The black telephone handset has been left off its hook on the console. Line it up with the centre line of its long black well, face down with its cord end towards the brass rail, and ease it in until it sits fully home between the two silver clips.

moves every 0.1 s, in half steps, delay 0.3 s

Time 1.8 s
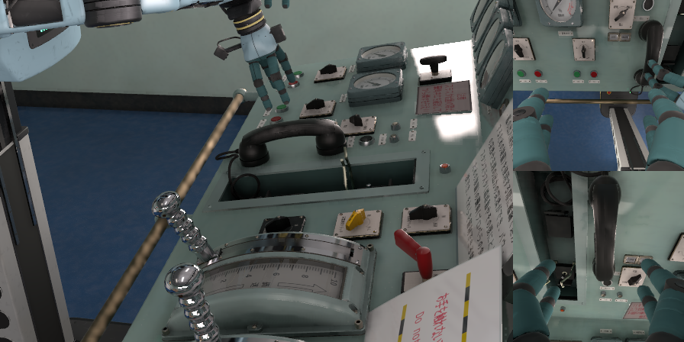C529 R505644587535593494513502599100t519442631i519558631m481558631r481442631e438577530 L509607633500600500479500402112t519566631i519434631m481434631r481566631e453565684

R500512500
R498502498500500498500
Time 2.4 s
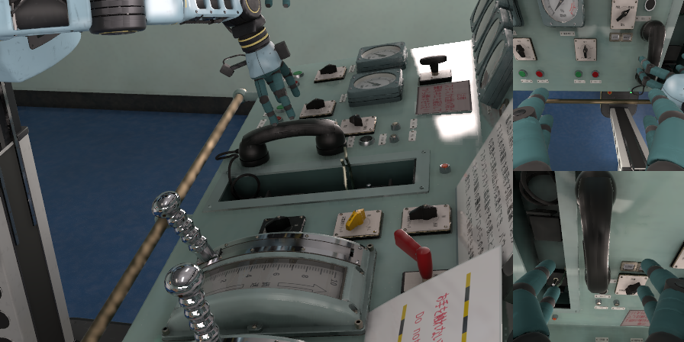C529 R507652589537593494512501599100t519442631i519558631m481558631r481442631e439582535 L509607634500600500479500402112t519566631i519434631m481434631r481566631e453565685

hold
R495498495 L493498497
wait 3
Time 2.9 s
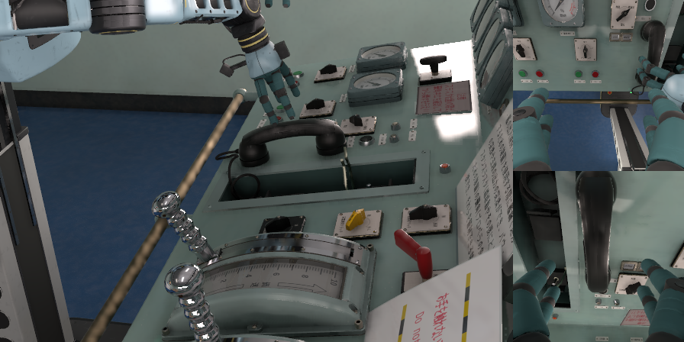C529 R507652589537593494512501599100t519442631i519558631m481558631r481442631e439582534 L509607634500600500479500402112t519566631i519434631m481434631r481566631e453565685

hold
R498502498t500501500i500499500m500499500r500501500
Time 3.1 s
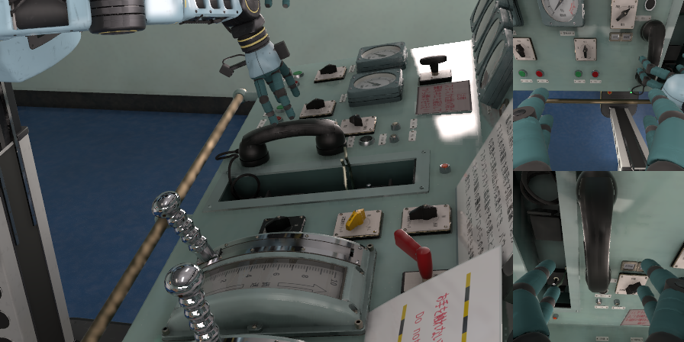C529 R507652589537593494512501599100t519442631i519558631m481558631r481442631e439582534 L509607634500600500479500402112t519566631i519434631m481434631r481566631e453565685

R500518498t500511500i500489500m500489500r500512500
R504536497i500489500m500489500
R508552497t500511500i500489500m500489500r500512500
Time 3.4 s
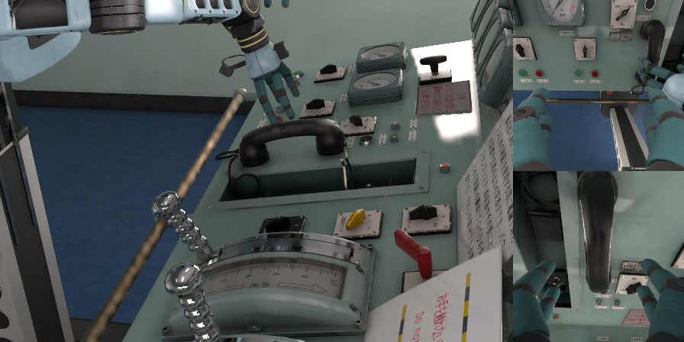C529 R507652588537593494512501599100t519442631i519558631m481558631r481442631e439582534 L509607634500600500479500402112t519566631i519434631m481434631r481566631e453565685

R508558499t500511500i500489500m500489500r500512500
R506552497t500511500i500489500m500489500r500512500
